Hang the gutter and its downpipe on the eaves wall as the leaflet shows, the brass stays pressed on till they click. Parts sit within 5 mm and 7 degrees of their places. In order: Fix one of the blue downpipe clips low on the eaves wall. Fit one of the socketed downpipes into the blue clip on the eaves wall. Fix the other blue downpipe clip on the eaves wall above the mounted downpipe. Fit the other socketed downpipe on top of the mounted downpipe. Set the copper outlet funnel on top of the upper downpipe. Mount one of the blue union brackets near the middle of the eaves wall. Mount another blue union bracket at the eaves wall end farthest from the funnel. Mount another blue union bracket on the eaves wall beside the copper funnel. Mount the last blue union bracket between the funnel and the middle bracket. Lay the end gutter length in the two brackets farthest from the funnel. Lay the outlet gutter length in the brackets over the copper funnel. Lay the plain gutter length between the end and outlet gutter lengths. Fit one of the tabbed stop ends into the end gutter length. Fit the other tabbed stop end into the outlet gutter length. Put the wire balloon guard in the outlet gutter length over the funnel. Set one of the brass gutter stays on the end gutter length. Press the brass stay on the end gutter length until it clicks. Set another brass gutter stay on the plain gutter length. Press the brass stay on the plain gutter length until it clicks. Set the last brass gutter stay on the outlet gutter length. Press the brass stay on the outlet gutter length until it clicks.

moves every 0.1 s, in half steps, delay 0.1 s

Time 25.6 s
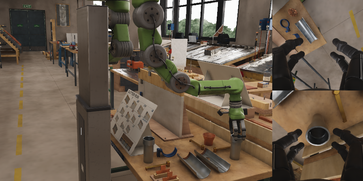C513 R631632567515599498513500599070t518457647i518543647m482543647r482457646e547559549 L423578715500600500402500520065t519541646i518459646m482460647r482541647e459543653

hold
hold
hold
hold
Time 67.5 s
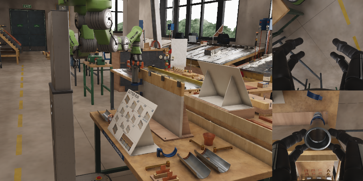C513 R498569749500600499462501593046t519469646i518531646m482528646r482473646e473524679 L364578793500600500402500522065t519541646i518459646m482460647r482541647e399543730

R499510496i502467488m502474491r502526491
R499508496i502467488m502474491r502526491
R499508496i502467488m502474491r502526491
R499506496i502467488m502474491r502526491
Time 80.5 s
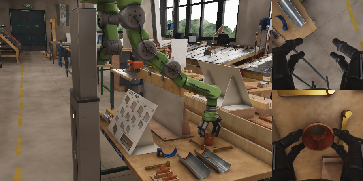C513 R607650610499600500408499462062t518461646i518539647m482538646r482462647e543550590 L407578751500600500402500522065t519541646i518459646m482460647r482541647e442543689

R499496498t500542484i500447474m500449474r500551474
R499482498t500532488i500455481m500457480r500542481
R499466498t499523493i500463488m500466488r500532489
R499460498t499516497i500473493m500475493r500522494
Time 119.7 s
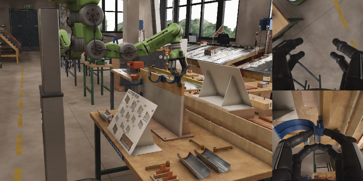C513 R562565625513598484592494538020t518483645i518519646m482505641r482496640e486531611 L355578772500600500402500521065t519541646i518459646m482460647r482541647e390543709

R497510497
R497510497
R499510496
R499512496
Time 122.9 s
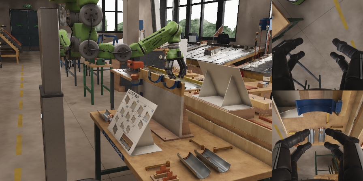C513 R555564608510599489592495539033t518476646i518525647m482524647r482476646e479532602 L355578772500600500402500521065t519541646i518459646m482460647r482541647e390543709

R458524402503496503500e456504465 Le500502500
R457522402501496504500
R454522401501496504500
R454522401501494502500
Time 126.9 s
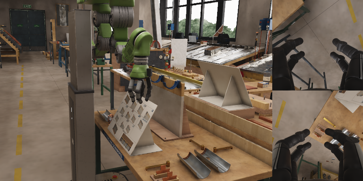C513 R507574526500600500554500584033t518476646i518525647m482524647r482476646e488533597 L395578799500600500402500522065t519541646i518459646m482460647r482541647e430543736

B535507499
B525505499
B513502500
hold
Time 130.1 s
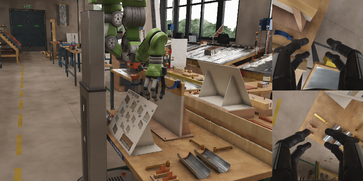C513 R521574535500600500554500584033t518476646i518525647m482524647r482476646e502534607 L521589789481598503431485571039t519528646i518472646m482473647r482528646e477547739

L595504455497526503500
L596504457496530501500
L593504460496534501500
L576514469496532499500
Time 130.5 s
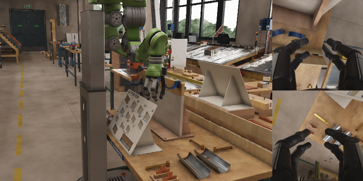C513 R521574535500600500554500584033t518476646i518525647m482524647r482476646e502534607 L543591779478598505447484584039t519528646i518472646m482473647r482528646e490545740

L556526477496526499500
L531548487496518499500
L515562495
L504560501499504496500
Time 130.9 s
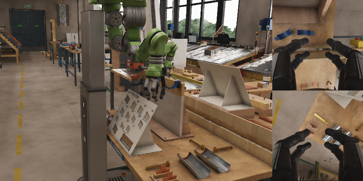C513 R521574535500600500554500584033t518476646i518525647m482524647r482476646e502534607 L556597773478597506465486593039t519528646i518472646m482473647r482528646e499547740

L499548502
L496528501
hold
L496500501
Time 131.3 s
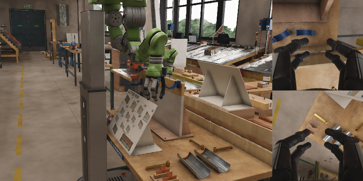C513 R521574535500600500554500584033t518476646i518525647m482524647r482476646e502533607 L557608772479598506467487593039t519528646i518472646m482473647r482528646e499551739

hold
hold
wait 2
L497500503
hold
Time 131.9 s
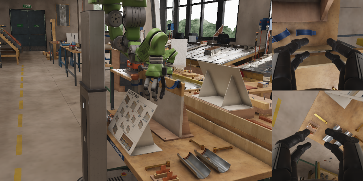C513 R521574535500600500554500584033t518476646i518525647m482524647r482476646e502534607 L557608773479598506467487593039t519528646i518472646m482473647r482528646e498552739

hold
hold
L498522499
L498546499499498502500
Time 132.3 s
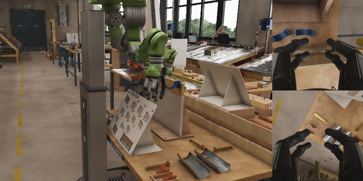C513 R521574535500600500554500584033t518476646i518525647m482524647r482476646e502534607 L557608773479598506467487593039t519528646i518472646m482473647r482528646e498552739

L498564501496498507500
L498572501495500510500
L496578501495500510500
L496578499494500508500
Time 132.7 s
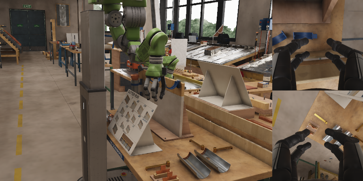C513 R521574535500600500554500584033t518476646i518525647m482524647r482476646e502534607 L556623772472596503467488594039t519528646i518472646m482473647r482528646e502552741

L498576499497500505500
L498572501499500502500
L499558502
L499542502501500496500
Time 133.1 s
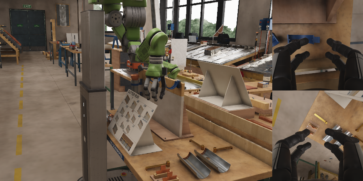C513 R521574535500600500554500584033t518476646i518525647m482524647r482476646e502534607 L556640772467595500467488594039t519528646i518472646m482473647r482528646e512545745

L500522500
hold
hold
hold
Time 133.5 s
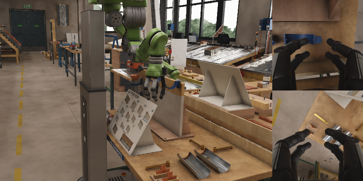C513 R521574535500600500554500584033t518476646i518525647m482524647r482476646e502533607 L556644772469595501467489594039t519528646i518472646m482473647r482528646e518539748

L496512501501502498500e504492501
L496524499504502493500e498506499
L496530501505500490500
L496530501505500490500e498502499
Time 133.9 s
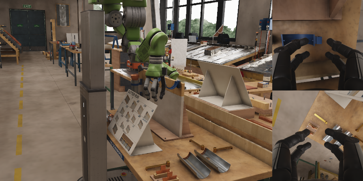C513 R521574535500600500554500584033t518476646i518525647m482524647r482476646e502534607 L556648772472596503467488594039t519528646i518472646m482473647r482528646e517539747

L496530499503500491500e495508497
L498522501503500491500e481524491
L496514501e481520491
Le493508496
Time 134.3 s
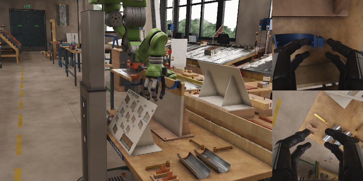C513 R521574535500600500554500584033t518476646i518525647m482524647r482476646e502534607 L555654772478597506466487593039t519528646i518472646m482473647r482528646e515542746

Le498502499
Le499498498
Le500496500
Le500496500
Le499498498
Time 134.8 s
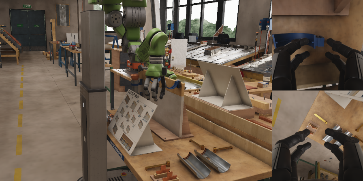C513 R521574535500600500554500584033t518476646i518525647m482524647r482476646e502534607 L556654772479598506466487593039t519528646i518472646m482473647r482528646e514543746

Le498500499
Lt500495500i500505500m500506500r500495500
Lt500490500i500511500m500511500r500489500
Lt500489500i500512500m500512500r500489500
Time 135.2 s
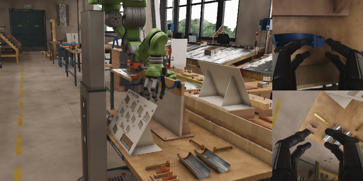C513 R521574535500600500554500584033t518476646i518525647m482524647r482476646e502534607 L556654772479598506466487593035t519525646i518474646m482475647r482526646e514544746

Lt500489500i500512500m500512500r500488500
Lt499494498i500510497m500509497r500492497
Lt499479490i500532484m500527485r500473486
Lt500466479i500548466m500540469r500460470
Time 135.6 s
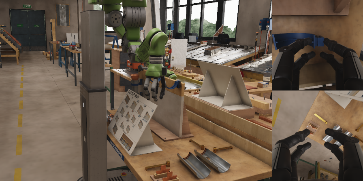C513 R521574535500600500554500584033t518476646i518525647m482524647r482476646e502534607 L556654772479598506466487593023t518520647i518480647m482489645r482512645e514544746

Lt500462475i500550462m500537469r500463470
L498490501499500502500t500460474i500551462m500537470r500463471
L498474501496500507500t500461475m500536472r500464472
L499454502495500512500
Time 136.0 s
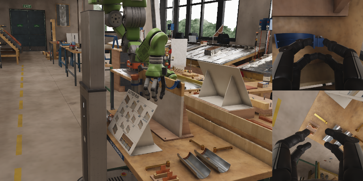C513 R521574535500600500554500584033t518476646i518525647m482524647r482476646e502534607 L556652772477597505467488594020t518517645i518481646m482496641r482505641e514543746

L501432502494500514500t500463477i500552461
L498422499495500512500
L496418499497500505500
L493418498499500498500
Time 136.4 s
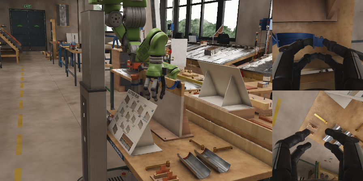C513 R521574535500600500554500584033t518476646i518525647m482524647r482476646e502534607 L556638773469595501468488594020t518517645i518481646m482496641r482505641e511546745

L496416499502500493500
L496416499505500490500
L496418499505500490500
L498426499504500493500
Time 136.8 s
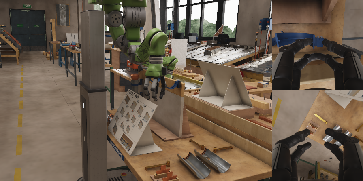C513 R521574535500600500554500584033t518476646i518525647m482524647r482476646e502534607 L556620772476597504467488594020t518517645i518481646m482496641r482505641e501553741

L498436501
L498456501502500499500
L498478501
hold
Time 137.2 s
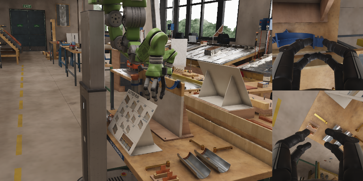C513 R521574535500600500554500584033t518476646i518525647m482524647r482476646e502534607 L556608772479598506467487593020t518517645i518481646m482496641r482505641e498552739

hold
L498500501t501463477i499553460m500536471
L498486501
L498464501
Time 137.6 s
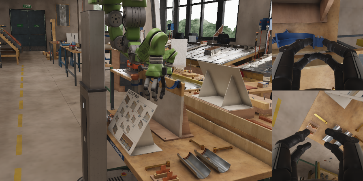C513 R521574535500600500554500584033t518476646i518525647m482524647r482476646e502534607 L556608772479597506467487593020t519517645i518481646m482496641r482505641e498552739

L497440503498502501500i499552460
L494422508498508501500i499552460
L488416522498520499500
L476424540494538500500
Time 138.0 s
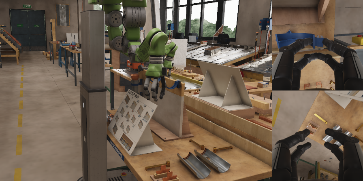C513 R521574535500600500554500584033t518476646i518525647m482524647r482476646e502534607 L555594773479598507471488595020t519517645i518481646m482496641r482505641e499547740

L469434557492554500500
L464438569492566500500
L459438575492574500500
L460440576494576502500
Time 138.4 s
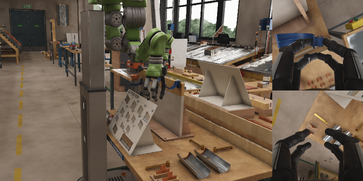C513 R521574535500600500554500584033t518476646i518525647m482524647r482476646e502534607 L549579787483598509514493599020t519517645i518481646m482496641r482505641e495538743

L460440576496576501500
L459438575497576503500
L461440572497574503500
L464442569497570503500
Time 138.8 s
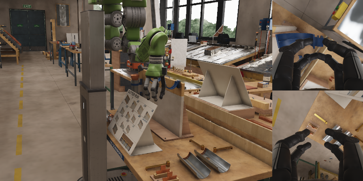C513 R521574535500600500554500584033t518476646i518525647m482524647r482476646e502534607 L541566803489598513565497576020t519517645i518481646m482496641r482505641e491528748

L468450562499562504500
L474462547501548504500
L483476528501528502500
L492488509500512500500
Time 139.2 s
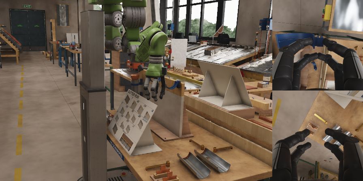C513 R521574535500600500554500584033t518476646i518525647m482524647r482476646e502534607 L536556816492598516590500543020t519517645i518481646m482496641r482505641e489520754

L496496501
hold
hold
hold
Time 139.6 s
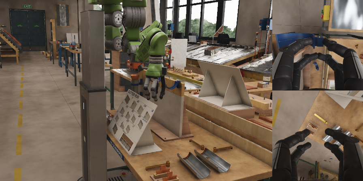C513 R521574535500600500554500584033t518476646i518525647m482524647r482476646e502534607 L535556816493598516592500540020t519517645i518481646m482496641r482505641e489519754

hold
B495496500
B485489500
B474481500
B465474500
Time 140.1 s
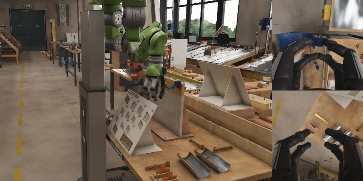C513 R520574534500600499554501584033t518476646i518525647m482524647r482476646e500534604 L534557815492598516592501540020t519517645i518481646m482496641r482505641e487519751

B458468500
B453464500
B450463500
B450463500
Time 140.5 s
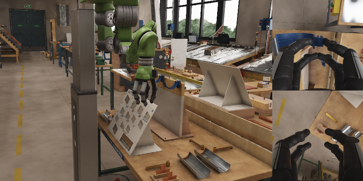C513 R508574513500600500554500584033t518476646i518525647m482524647r482476646e489534584 L522555794493598516592500540020t519517645i518481646m482496641r482505641e475519732

B453465500
B458468500
B464473500
B472479500
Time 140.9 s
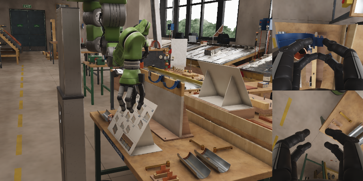C513 R495574491500600500554500584033t518476646i518525647m482524647r482476646e476534562 L508555771493598517592500540020t519517645i518481646m482496641r482505641e462520710

B482486500
hold
hold
hold
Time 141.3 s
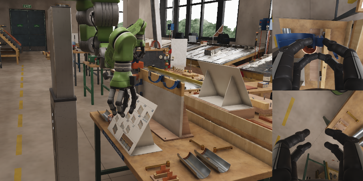C513 R488575480501600500554499584033t518476646i518525647m482524647r482476646e470534553 L502555761493598517592499540020t519517645i518481646m482496641r482505641e457520701

hold
hold
Lt499464478i500553459
hold
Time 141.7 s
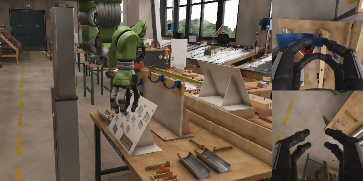C513 R490574483500600499554501584033t518476646i518525647m482524647r482476646e470534554 L504556764493598516592500540020t519517645i518481646m482496641r482505641e457520701

hold
hold
hold
L502512506
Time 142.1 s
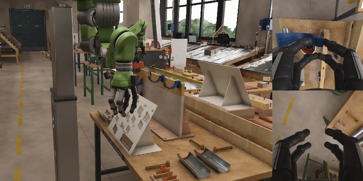C513 R489574482500600500554500584033t518476646i518525647m482524647r482476646e470534553 L503555762493598517592500540020t518517645i518481646m482496641r482505641e457520701

L501520504
L502522501500502500500
L502522499
L500512500
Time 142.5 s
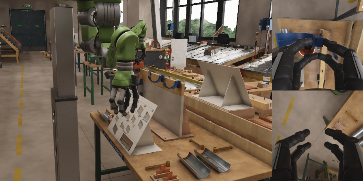C513 R490574482500600500554500584033t518476646i518525647m482524647r482476646e470534553 L504560764493598516592500540020t518517645i518481646m482496641r482505641e457522701

L500504500
hold
hold
hold
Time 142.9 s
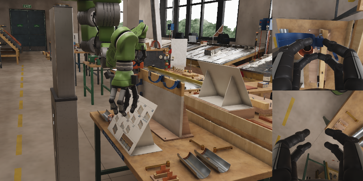C513 R490574482500600500554500584033t518476646i518525647m482524647r482476646e470534553 L505561764493598516592500539020t518517645i518481646m482496641r482505641e458523701

L496504499
L496508499
L498510501502498499500
L498510501
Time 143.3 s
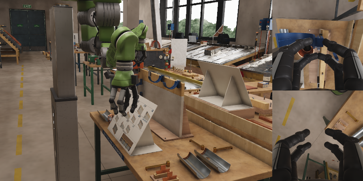C513 R490574482500600500554500584033t518476646i518525647m482524647r482476646e470534553 L505562764493598516592500539020t518517645i518481646m482496641r482505641e458524701

L498510501
L498510501
L498510499i499553459
L498510499i499553459
